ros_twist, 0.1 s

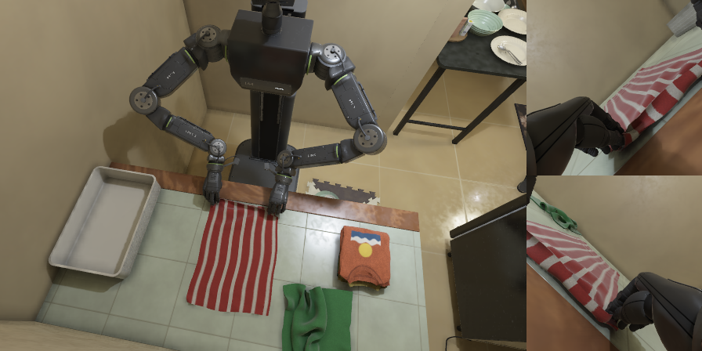R 524 -107 877, 45 5 -89, 89 10 46, 0, tips 5 45 102, 17 36 103, 1 48 108, -11 38 102, -23 40 92. L 522 106 878, 46 -5 -89, -89 8 -46, 0, tips 14 -37 105, 19 -47 107, 5 -34 102, -11 -38 103, -24 -40 91. Base. Camera 912 128 1909, -46 -7 -89, -19 98 2

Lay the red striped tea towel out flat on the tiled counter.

right_twist: {linear: {x: 0.000, y: 0.000, z: 0.000}, angular: {x: 0.00, y: 0.00, z: 0.00}}
right_gripper: {position: 0.000}
right_thumb: {thumb_x: 0.000, thumb_y: 0.000, thumb_z: 0.000}
right_index: {index_x: 0.000, index_y: 0.000, index_z: 0.000}
right_middle: {middle_x: 0.000, middle_y: 0.000, middle_z: 0.000}
right_ring: {ring_x: 0.000, ring_y: 0.000, ring_z: 0.000}
right_little: {little_x: 0.000, little_y: 0.000, little_z: 0.000}
left_twist: {linear: {x: 0.000, y: 0.000, z: 0.000}, angular: {x: 0.00, y: 0.00, z: 0.00}}
left_gripper: {position: 0.000}
left_thumb: {thumb_x: 0.000, thumb_y: 0.000, thumb_z: 0.000}
left_index: {index_x: 0.000, index_y: 0.000, index_z: 0.000}
left_middle: {middle_x: 0.000, middle_y: 0.000, middle_z: 0.000}
left_ring: {ring_x: 0.000, ring_y: 0.000, ring_z: 0.000}
left_little: {little_x: 0.000, little_y: 0.000, little_z: 0.000}
cmd_vel: {linear: {x: 0.000, y: 0.000}, angular: {z: 0.00}}
